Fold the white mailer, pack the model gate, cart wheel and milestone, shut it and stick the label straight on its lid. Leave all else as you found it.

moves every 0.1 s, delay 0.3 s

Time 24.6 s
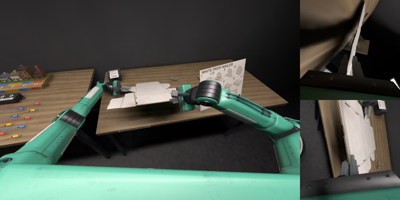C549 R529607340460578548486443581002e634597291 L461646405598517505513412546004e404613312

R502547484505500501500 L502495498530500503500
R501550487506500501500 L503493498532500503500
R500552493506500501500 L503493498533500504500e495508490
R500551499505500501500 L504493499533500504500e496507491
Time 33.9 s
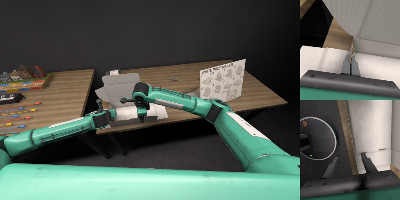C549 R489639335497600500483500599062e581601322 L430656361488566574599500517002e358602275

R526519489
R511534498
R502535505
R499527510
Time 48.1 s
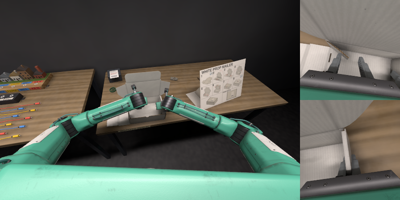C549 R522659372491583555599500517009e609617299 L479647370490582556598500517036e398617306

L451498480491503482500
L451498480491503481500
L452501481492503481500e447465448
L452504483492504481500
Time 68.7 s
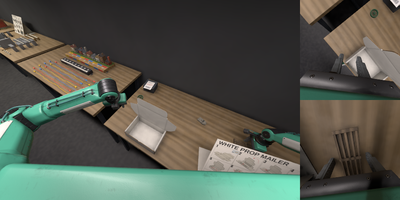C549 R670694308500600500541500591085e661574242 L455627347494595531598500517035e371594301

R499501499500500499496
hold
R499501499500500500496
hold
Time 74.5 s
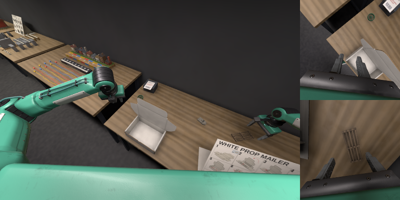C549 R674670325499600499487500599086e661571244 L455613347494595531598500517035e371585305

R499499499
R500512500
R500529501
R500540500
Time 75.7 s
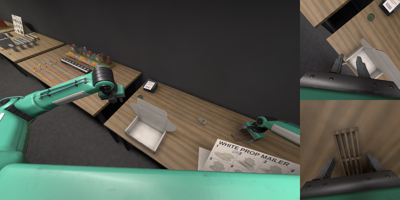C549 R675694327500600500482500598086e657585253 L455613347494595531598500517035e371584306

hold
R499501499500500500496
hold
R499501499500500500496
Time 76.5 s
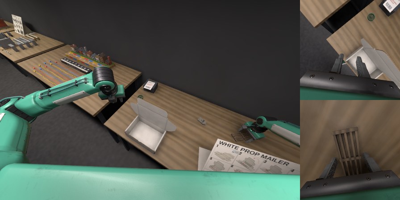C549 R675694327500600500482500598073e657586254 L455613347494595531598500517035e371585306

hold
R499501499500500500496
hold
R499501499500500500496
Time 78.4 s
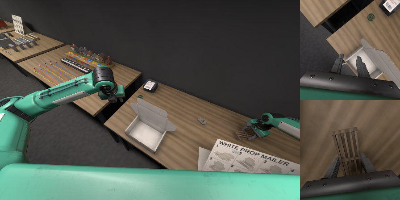C549 R675685327500600500482500598057e659580250 L455613347494595531598500517035e371584306

R496441496
R495442496
R496443497
R496444497
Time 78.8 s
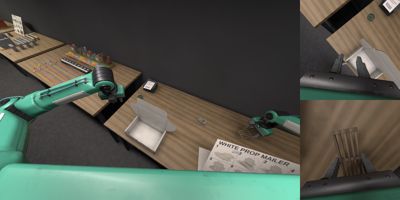C549 R674675326500600500482500598057e661574246 L454613347494595531598500517035e370584305

R496443497
R495443496
R495443496
R495444496
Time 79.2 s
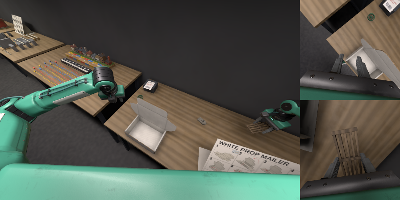C549 R673651325500600500482500598057e663562239 L455613347494595531598500517035e371585306

R495443497
R496448497
R497467497
R498488498
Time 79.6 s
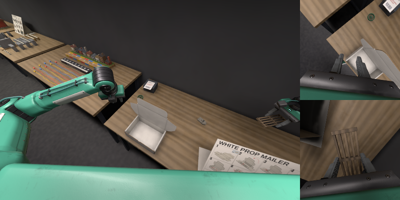C549 R671627324500600500482500598057e663554233 L455613347494595531598500517035e371584306

hold
hold
hold
hold
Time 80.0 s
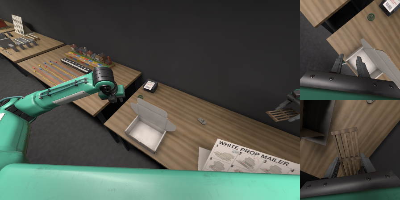C549 R670613323500600500482500598057e663552231 L455613347494595531598500517035e371585306

B500502497
B501509487
B502518472
B504528458
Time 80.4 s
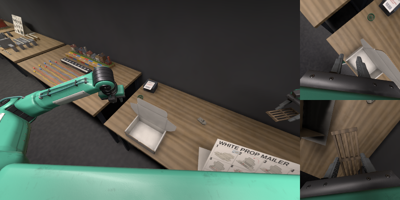C549 R670613323500600500482500598057e663552230 L455613347494595531598500517035e371584306

B505536446
B506542438
B507546431
B508548427
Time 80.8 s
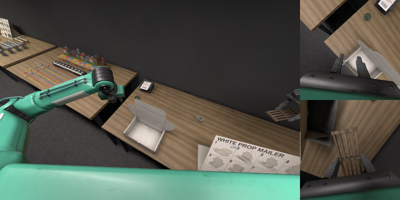C549 R669613323500600499482500598057e662552231 L454613347494595531598500517035e369584305

B508548427
B508546430
B507542435
B505536444
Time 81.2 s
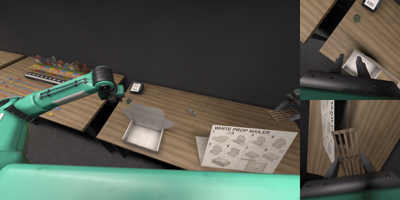C549 R670613324500600500482500598057e663552231 L454613347494595531598500517035e371585306

B504529455
B502520470
B501510484
hold
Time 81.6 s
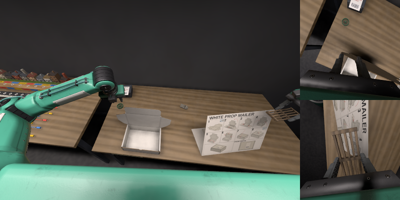C549 R670613323500600500482500598057e664552231 L455613347494595531598500517035e371585306

hold
hold
hold
hold
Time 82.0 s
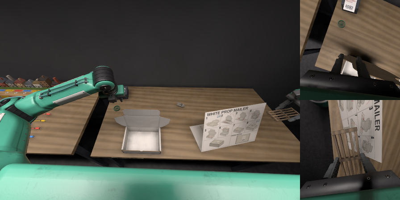C549 R670613323500600500482500598057e664552231 L455613347495595531598500517035e372584306

hold
hold
hold
hold
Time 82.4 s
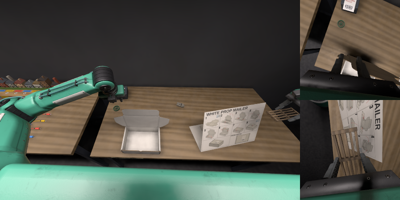C549 R670613323500600500482500598057e663552231 L454613347494595531598500517035e370584306

R495499499
R475501497500501500500
R454504496
R444505495500501500500
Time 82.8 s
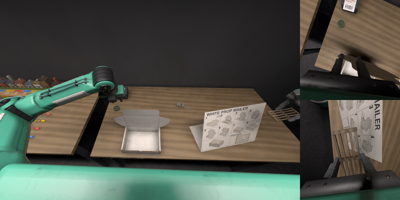C549 R670613323500600500482500598057e663552231 L455613347494595531598500517035e371585306

R442505496500502500500
R443506496
R444507496500502501500
R444506495500502501500
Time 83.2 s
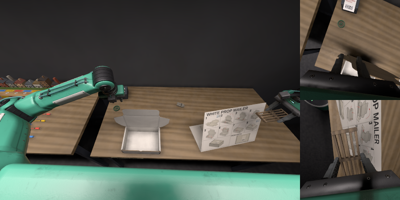C549 R654615322501600500484500599057e663551230 L454613347494595531598500517035e371584306

R444506495
R443506495500502500500
R442506496
R442506496500502501500
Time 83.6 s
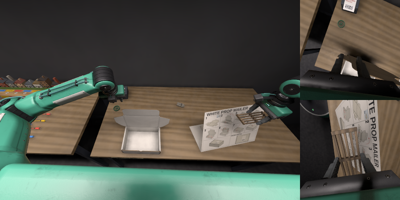C549 R628618321501600500487500599057e663557236 L455613347494595531598500517035e371585306

R443506496
R444506496500501500500e489530540
R443507495500502500500
R445509495
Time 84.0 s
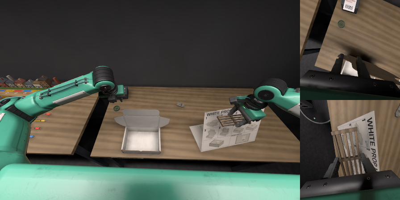C549 R606621319500600500489500599057e662566245 L455613347494595531598500517035e371585306

R445513495500502500500
R446517496
R447520496500501500500
R448521495500502501500
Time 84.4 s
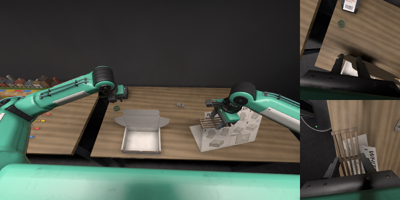C549 R583625317500600500492500600057e656579262 L455613347494595531598500517035e371585306

R448522495
R449523495500501500500
R449523495500502500500e462519535
R449522495500502500500e461515534
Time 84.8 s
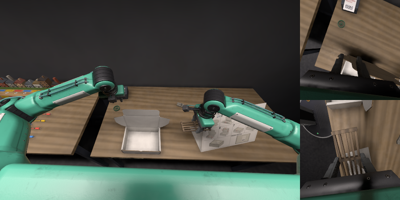C549 R560633316500600500494500600057e643595279 L455613347494595531598500517035e371584305

R449522496e457520528
R449523496500501500500
R449522495501502500500
R450522495501502501500
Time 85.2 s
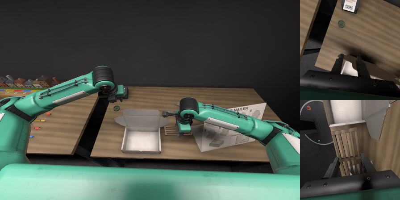C549 R538643314501600500497500600057e627605294 L455613347494595531598500517035e371584306

R450522495500502501500
R450522496500502501500
R449522496
R450522496501502500500
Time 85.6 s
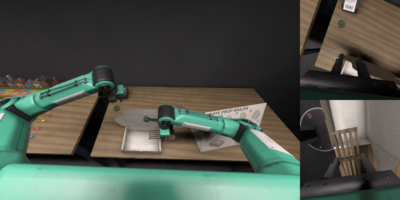C549 R517653313501600500499500600057e606616302 L455613347494595531598500517035e371584305

R454521495
R472512497
R491503499
hold
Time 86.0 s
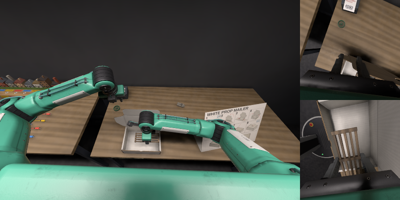C549 R492665311501600500503500600057e580624304 L455613347494595531598500517035e372584305

R503499499
hold
hold
R501500499
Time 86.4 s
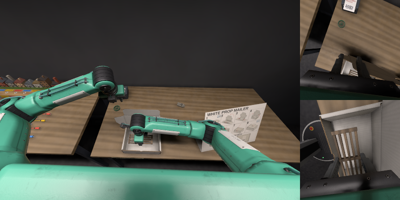C549 R487667311500600500503500600057e578625304 L455613347495595531598500517035e372584306

R502500499
hold
hold
hold
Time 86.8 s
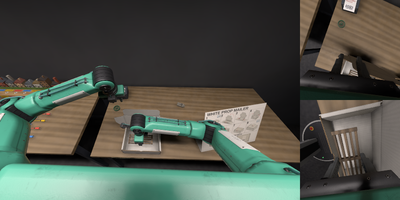C549 R487667311500600500503500600057e579625304 L455613347495595531598500517035e372584305

hold
R502519499
R503539499
R504547499
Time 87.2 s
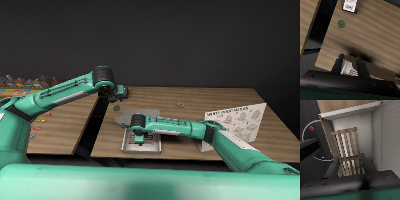C549 R488667311500600500503500600057e579625304 L455613347495595531598500517035e372584305

R503545499
R502538498
R501527499
R501514499
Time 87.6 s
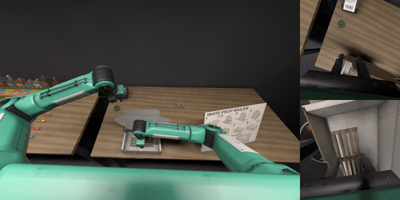C549 R488683311501600500503500600057e580628300 L455613347495595531598500517035e372584305

R501504499500500500511
hold
hold
hold
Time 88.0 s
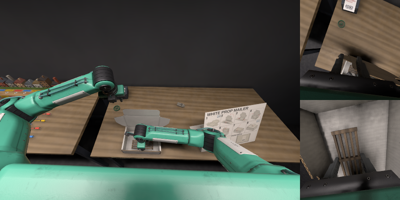C549 R489693311501600500503500600061e580632297 L455613347495595531598500517035e372584305

R501496499
R501482499
R501467500
R500459500
R500459499
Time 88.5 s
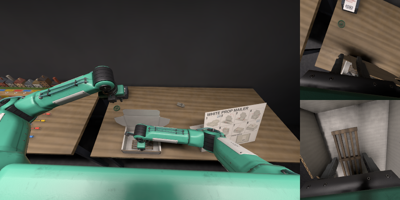C549 R489692311501600500503500600068e580631297 L455613347495595531598500517035e372584305

R500459498e499487513
R504460498500499500530
R520464497500497501500
R538470495499495501500
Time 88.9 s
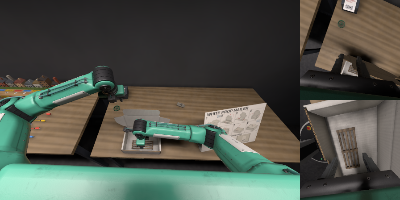C549 R489677311500600500503500600068e580628301 L455613347495595531598500517035e372584305

R548471495499494501500
R549471494500493501500
R548472494500493501500e550468503
R548473494499493500500e551463502
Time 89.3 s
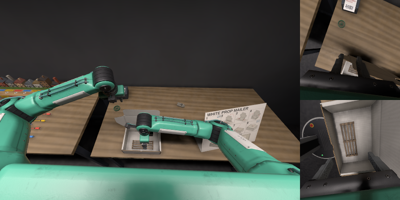C549 R499661310499600500497500600098e593621304 L455613347495595531598500517035e372585305

R548472495499493500500e550467494
R548471494499493501500
R548471494499493501500
R548472494499493501500
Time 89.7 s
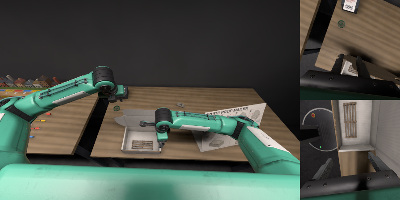C549 R517650308498600500488500599098e609611304 L455613347495595531598500517035e371584305

R547472494499493501500
R547472495500493501500
R548473497500493501500
R549476500499493501500
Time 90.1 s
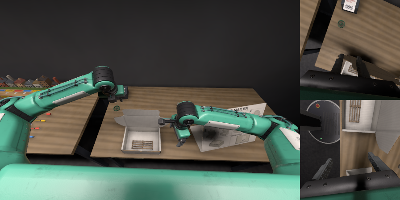C549 R537638306496600498478501597098e630598295 L455613347495595531598500517035e371584305

R551480507499493500500
R551484513500493500500
R550488517500494501500
R550489519500494501500
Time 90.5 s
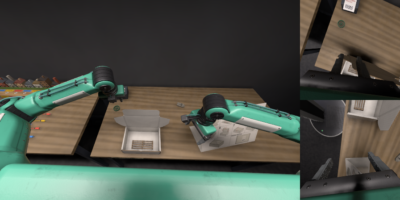C549 R558627305495600497467501595098e648584279 L455613347495595531598500517035e371584305

R550490519500493501500
R550490520500493501500
R550490520500493500500
R549491519500493500500
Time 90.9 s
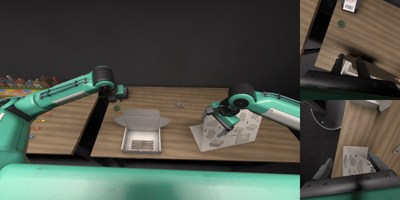C549 R579621312494600496459501591098e658572261 L455613347494595531598500517035e371584306

R549491519500493500500
R549490519500493501500
R550490520500493501500
R546491518500494500500
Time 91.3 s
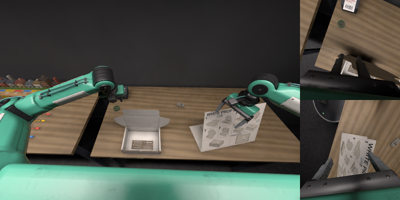C549 R604617322492600495448501585098e662564249 L455613347494595531598500517035e371584306

R528494510500496499500
R509497503
hold
hold
